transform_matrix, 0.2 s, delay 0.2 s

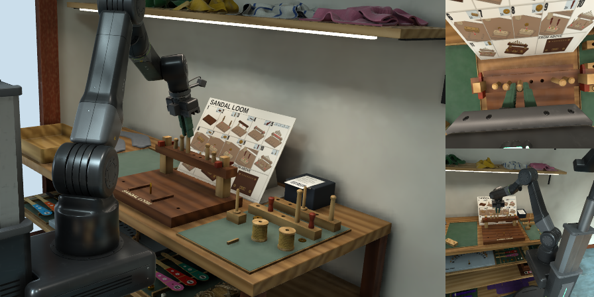R 588 287 199, 26 0 -97, 0 -100 0, 14. Base. Camera -524 -1056 626, 66 70 -26, 73 -68 5
matrix: 0.965 0.004 0.262 0.588 0.004 -1.000 0.001 0.287 0.262 0.000 -0.965 0.199; gripper: 0.014
base: 0.000 0.000 0.000

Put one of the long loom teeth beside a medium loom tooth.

matrix: 0.965 0.004 0.263 0.587 0.004 -1.000 0.001 0.286 0.263 0.001 -0.965 0.204; gripper: 0.024
